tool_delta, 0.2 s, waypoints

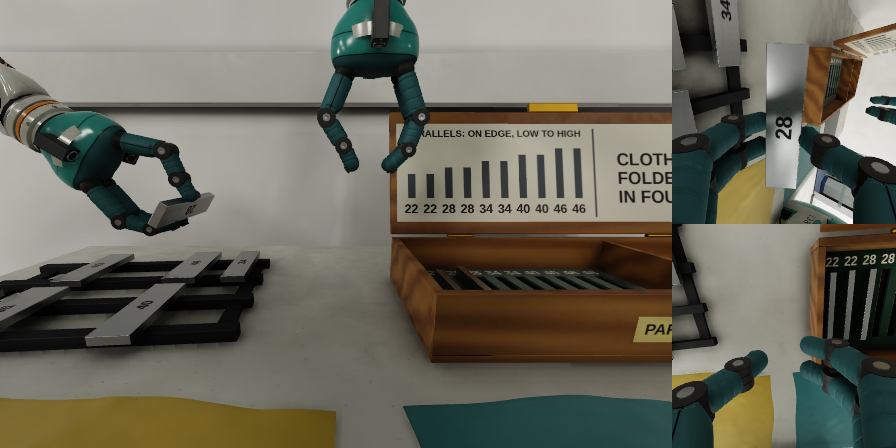R 39 -7 320, 0 100 -1, 100 0 0, 26, tips 0 -22 145, 12 21 146, -12 21 146. L -189 49 333, 83 56 3, 56 -83 2, 21, tips 0 19 144, 12 -20 146, -12 -19 146. Base. Head 0 12. Camera 183, 0 21 98, 100 0 0

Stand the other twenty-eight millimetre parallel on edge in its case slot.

R498468500500500500501t500500500i500500500m500500500 L478541543466499500486t500471484i500524490m500525489 B500500500 E501500
